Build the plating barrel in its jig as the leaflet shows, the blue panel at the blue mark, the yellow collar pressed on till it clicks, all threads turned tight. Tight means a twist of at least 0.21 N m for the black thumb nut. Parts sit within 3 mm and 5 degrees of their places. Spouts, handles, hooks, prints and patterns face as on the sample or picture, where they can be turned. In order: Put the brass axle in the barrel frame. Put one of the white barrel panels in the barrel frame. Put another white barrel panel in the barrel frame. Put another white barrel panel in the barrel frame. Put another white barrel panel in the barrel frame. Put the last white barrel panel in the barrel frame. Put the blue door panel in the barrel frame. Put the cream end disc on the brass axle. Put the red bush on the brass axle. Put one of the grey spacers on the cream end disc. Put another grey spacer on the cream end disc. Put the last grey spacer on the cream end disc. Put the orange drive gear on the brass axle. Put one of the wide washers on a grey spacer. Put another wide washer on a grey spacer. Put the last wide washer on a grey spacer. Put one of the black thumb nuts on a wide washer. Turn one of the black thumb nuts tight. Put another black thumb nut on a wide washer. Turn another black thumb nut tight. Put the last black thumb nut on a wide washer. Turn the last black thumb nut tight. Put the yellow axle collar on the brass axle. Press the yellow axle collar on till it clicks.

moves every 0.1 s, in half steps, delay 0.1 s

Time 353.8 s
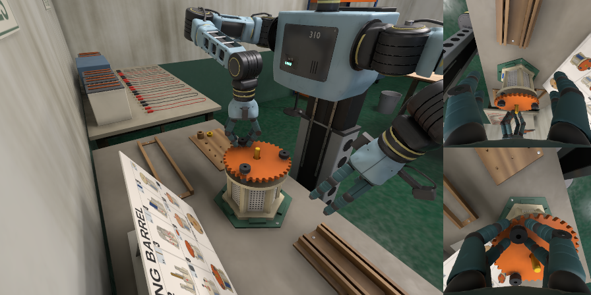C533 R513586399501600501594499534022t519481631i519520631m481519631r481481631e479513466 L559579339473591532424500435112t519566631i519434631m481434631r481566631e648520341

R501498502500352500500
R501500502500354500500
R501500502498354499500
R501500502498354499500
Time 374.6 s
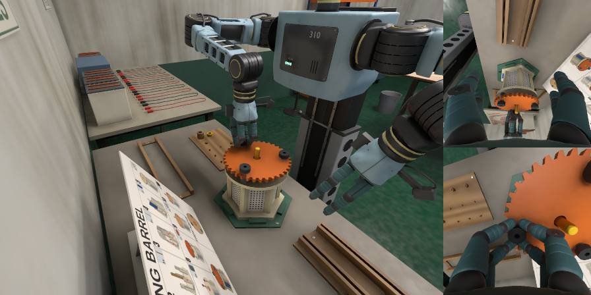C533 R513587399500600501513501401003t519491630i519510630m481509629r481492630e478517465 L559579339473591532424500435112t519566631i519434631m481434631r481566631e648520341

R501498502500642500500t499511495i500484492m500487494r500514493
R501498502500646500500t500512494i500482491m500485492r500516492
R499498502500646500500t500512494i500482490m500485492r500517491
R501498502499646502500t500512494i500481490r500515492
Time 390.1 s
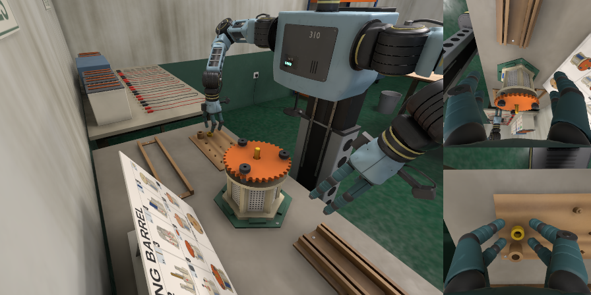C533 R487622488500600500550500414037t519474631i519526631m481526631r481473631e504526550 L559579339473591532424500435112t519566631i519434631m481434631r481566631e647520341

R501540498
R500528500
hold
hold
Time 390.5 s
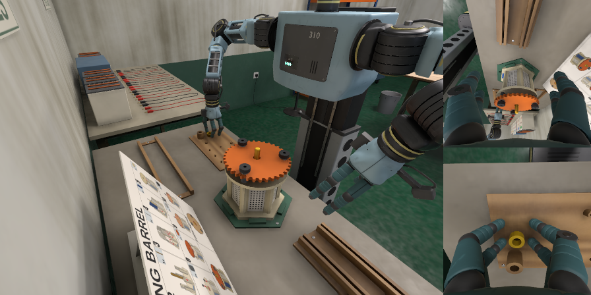C533 R487627488500600500550500413037t519474631i519526631m481526631r481473631e500527548 L559579339473591532424500435112t519566631i519434631m481434631r481566631e647520341

hold
hold
Rt500505500i500491500m500495500r500505500
hold
Rt500505500i500496500m500495500r500505500
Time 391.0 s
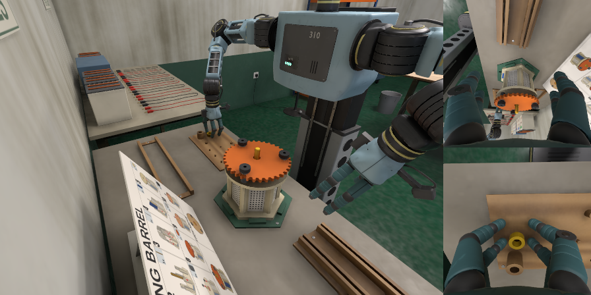C533 R487627488500600500550500413028t519477631i519521631m481523631r481476631e500527548 L559579339473591532424500435112t519566631i519434631m481434631r481566631e647520341

Rt500505500i500496500m500495500r500505500
Rt500505500m500495500r500505500
R502496501t500501500i500499500m500498500r500502500
R502482501t500502499i500494498m500493498r500507498
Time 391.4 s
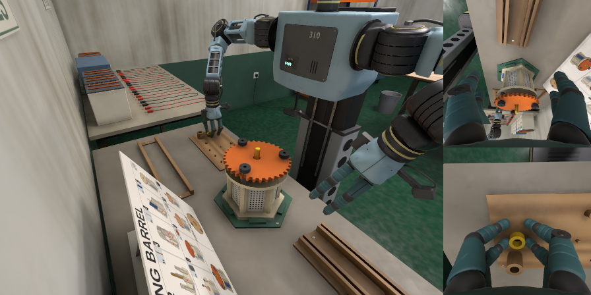C533 R487627488500600500550500413020t519482631i519518631m481520632r481479631e500527548 L559579339473591532424500435112t519566631i519434631m481434631r481566631e647520341

R503462497500498500500t500505497i500489496m500487495r500512495
R509436480500492500500t500508497i500486495m500483494r500516494
R517418457500486500500m500484494
R529414429500480500500
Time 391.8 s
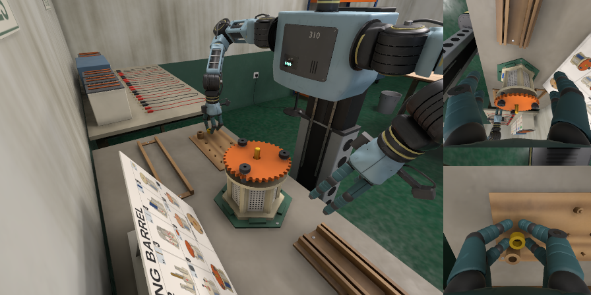C533 R488618485500600500553500415001t519488628i519506627m481519631r481481631e503526550 L559579339473591532424500435112t519566631i519434631m481434631r481566631e647520341

R537418406500474500500i500498499
R541428391500470500500t500494503i500512505m500498500r500502501e420500428
R542434385500468500500i500513505r500503501
R545438382500466500500m500497500
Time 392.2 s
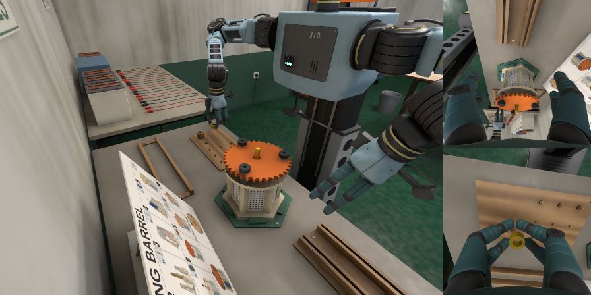C533 R493606468499600501565501424010t519485630i519512629m481520631r481479632e491525540 L559579339473591532424500435112t519566631i519434631m481434631r481566631e647520341

R547438382500464500500r500505500
R547440382500462500500m500495500r500506499
R545440383498462499500m500495499e437478362
R545440383499462498500m500494499r500507498
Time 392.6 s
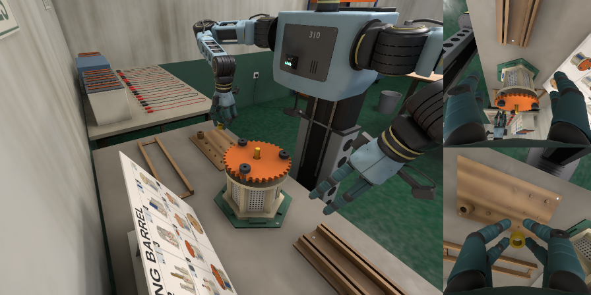C533 R500596448499600501580501440017t519483631i519517631m481520632r481480632e477524518 L559579339473591532424500435112t519566631i519434631m481434631r481566631e647520341

R545438383499460498500m500493498
R545438383498460499500r500507497
R545438383498460499500m500492497r500508497
R545440382498462499500
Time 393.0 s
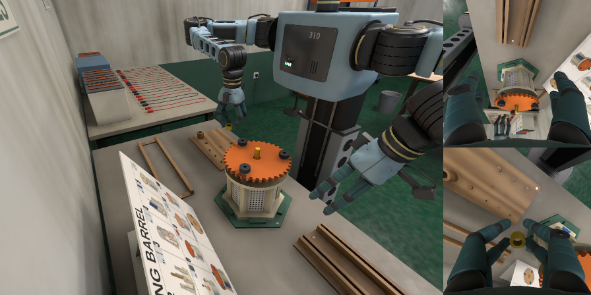C533 R507585428499600501591501459017t519483631i519517631m481520632r481481632e472520495 L559579339473591532424500435112t519566631i519434631m481434631r481566631e648520341

R545438383498462499500m500491497r500508497
R545440383498464499500r500509497
R545440383498466499500m500490497
R543442383498468499500
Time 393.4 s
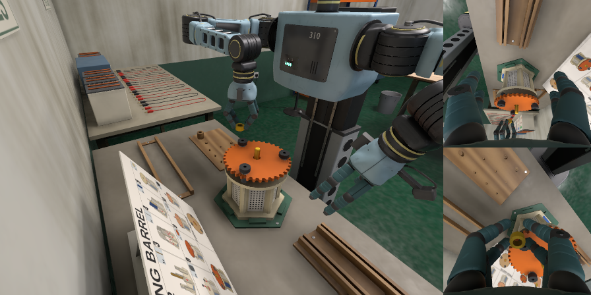C533 R514575408500600501598501479017t519483631i519517631m481520632r481481632e476516473 L559579339473591532424500435112t519566631i519434631m481434631r481566631e648520341

R543452383498468499500r500510496
R537484398498472499500m500489496
R530518417498476501500m500488496r500511496
R517544449498484501500
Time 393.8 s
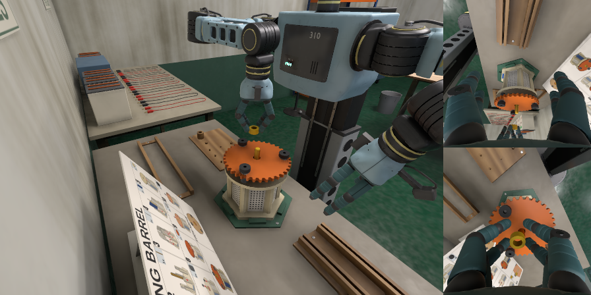C533 R521571390500600502600500496017t519483631i519517631m481519632r481481631e483515456 L559579339473591532424500435112t519566631i519434631m481434631r481566631e648520341

R506548477m500488496
R500536494m500487496r500512496
hold
hold
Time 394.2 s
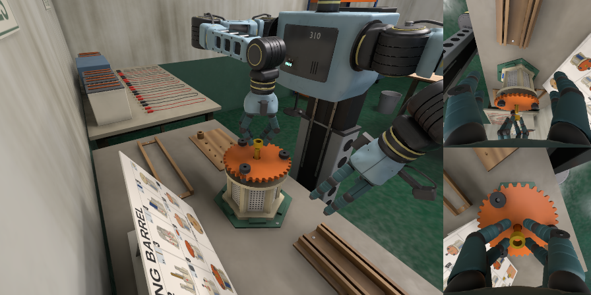C533 R522577387500600501600500500017t519483631i519517631m481519632r481481631e485517453 L559579339473591532424500435112t519566631i519434631m481434631r481566631e648520341

Rm500486495r500513496
hold
Rr500514496
Rm500485495
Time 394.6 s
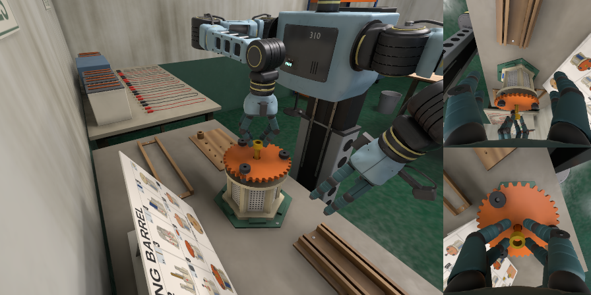C533 R522578387500600501600500500017t519483631i519517631m481519631r481481631e485518453 L559579339473591532424500435112t519566631i519434631m481434631r481566631e648520341

hold
Rr500515495
Rm500484494
Rr500516495
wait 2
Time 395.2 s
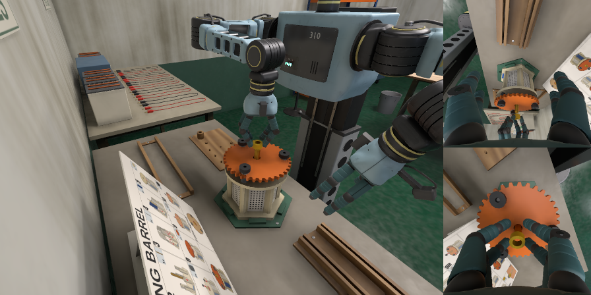C533 R522578387500600501600500500017t519483631i519517631m481519631r481481632e485518453 L559579339473591532424500435112t519566631i519434631m481434631r481566631e648520341

Rm500483494r500517494
R500500506
Rr500518494
hold
Rm500482493r500518493
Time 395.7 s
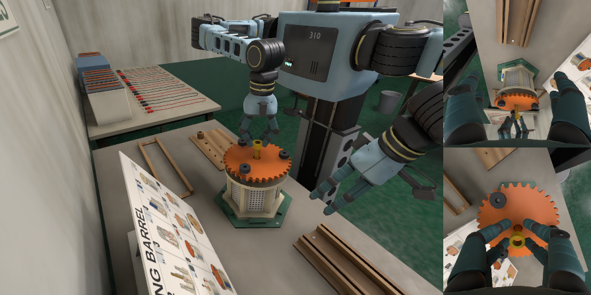C533 R522578387500600501600500500017t519483631i519517631m481519631r481481632e485518454 L559579339473591532424500435112t519566631i519434631m481434631r481566631e648520341

hold
Rr500519493
R501498502m500481493
R502500501r500519492
R502506499498500501500
R502514499m500480493r500520492
R502518501
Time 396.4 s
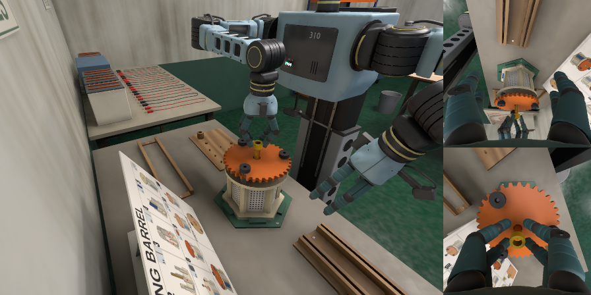C533 R522579386499600500600501500017t519483631i519517631m481519632r481482632e485518453 L559579339473591532424500435112t519566631i519434631m481434631r481566631e648520341

R501516502m500479492r500520492
R501510502
hold
Rr500521491
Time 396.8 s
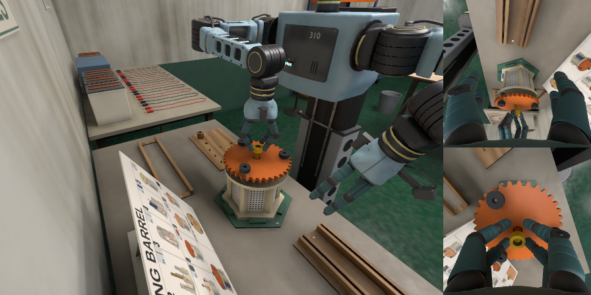C533 R522581386499600500600501500017t519483631i519517631m481519632r481482632e485519453 L559579339473591532424500435112t519566631i519434631m481434631r481566631e648520341

Rm500478491
hold
R501500504
R501510504
R501522504m500477490r500522490
R501528502
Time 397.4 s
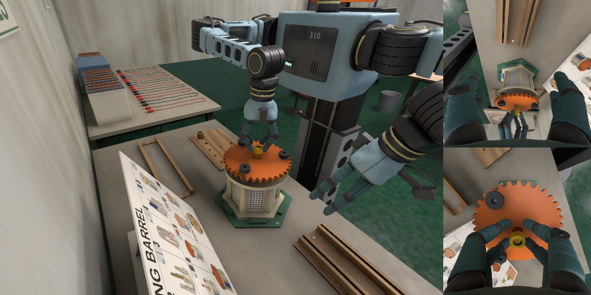C533 R522582386499600500600501500017t519483631i519517631m481519632r481482631e485520453 L559579339473591532424500435112t519566631i519434631m481434631r481566631e648520341

R501528502
R501518502
Rm500476489r500522490
hold
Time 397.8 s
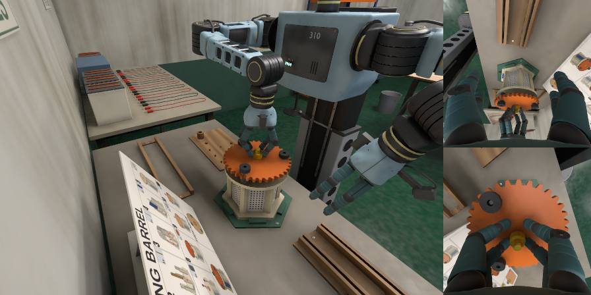C533 R522586386499600500600501500017t519483631i519517631m481519632r481482631e485521453 L559579339473591532424500435112t519566631i519434631m481434631r481566631e648520341

Rr500523490
Rm500476489
Rm500475489
Rt500493500i500507500m500482491r500517492
Rm500483491r500516492
Rm500484491r500515492
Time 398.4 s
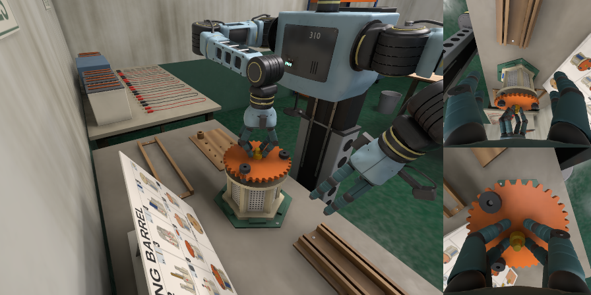C533 R522586386499600500600501500023t519480631i519520631m481518631r481481631e485521453 L559579339473591532424500435112t519566631i519434631m481434631r481566631e648520341

Rm500485492r500514492
R499496504m500486493r500514493
R501488504m500487494r500513494
R500482506501500498500m500488495r500513495
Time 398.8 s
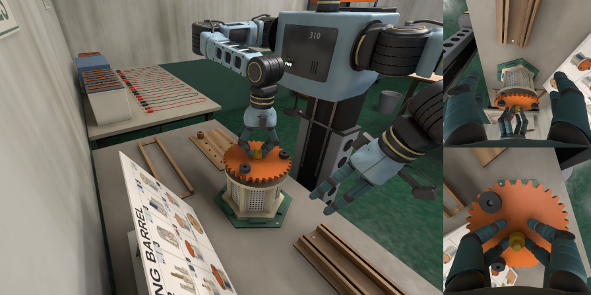C533 R522586387499600500600501500031t519476631i519524631m481518629r481480629e485521453 L559579339473591532424500435112t519566631i519434631m481434631r481566631e648520341

R500478506m500489496r500512496
R500482506m500490497
R500488506501500498500m500491497r500511497
Rm500492498r500510498
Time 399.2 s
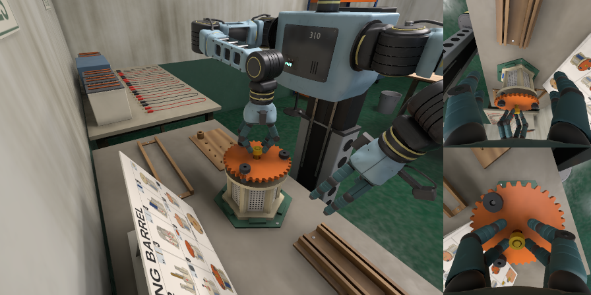C533 R522583387500600500600500500031t519476631i519524631m481519629r481480629e485520454 L559579339473591532424500435112t519566631i519434631m481434631r481566631e648520341

Rm500492498r500509498
Rm500493498
Rm500493499r500508498
Rt500505500i500495500m500498500r500503500
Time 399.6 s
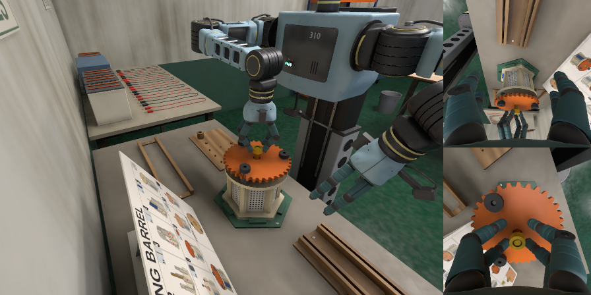C533 R522583387500600500600500500031t519476631i519524631m481520630r481481630e485520454 L559579339473591532424500435112t519566631i519434631m481434631r481566631e648520341

Rm500501501r500499501
Rm500502501r500498501
Rt500505500i500495500m500502501
R501500502500502500500t500502500i500498500m500501500
